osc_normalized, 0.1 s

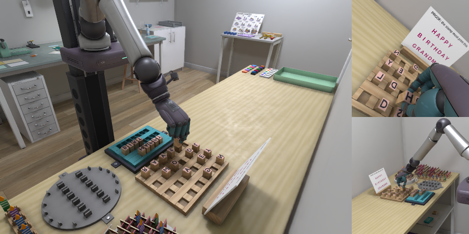R 671 -105 92, 1 -1 -100, 100 3 1, 6, tips 15 32 124, 15 62 125, 6 45 63, -10 42 56, -22 41 51. Camera 1024 -537 503, -55 66 -51, 76 65 2

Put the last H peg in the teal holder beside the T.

[-0.141, -0.032, 0.000, 0.000, 0.000, 0.000, 1.00, 0.000, 0.000, 0.000, 0.000, 0.000, 0.000, 0.000, 0.000, 0.000, 0.000, 0.000, 0.000, 0.000, 0.000, 0.000]
